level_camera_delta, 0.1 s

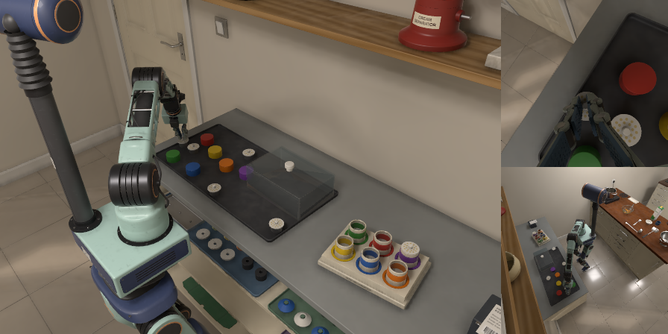R -343 1003 1631, 1 91 41, 100 0 -3, 11. Base. Camera 1865, -3 59 81, 100 5 0

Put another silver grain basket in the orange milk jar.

R500495500500500500489 B500500500
